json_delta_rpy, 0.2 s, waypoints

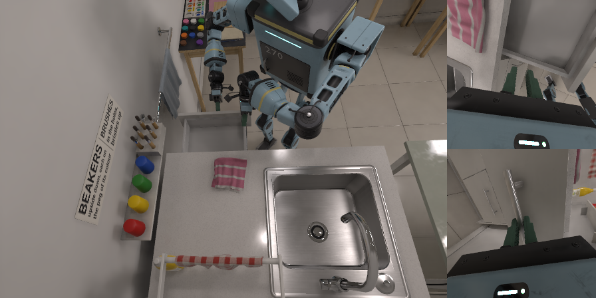R 353 -222 803, 67 61 -42, 32 27 91, 12. L 392 6 981, 37 15 -92, -67 -64 -37, 20. Base. Camera 858 438 1975, -27 -37 -89, -66 75 -11

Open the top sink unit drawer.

{"right": {"position": {"x": 1.0, "y": -2.0, "z": 0.0}, "grip": 0.25}, "left": {"position": {"x": 0.0, "y": -0.5, "z": 0.0}}}
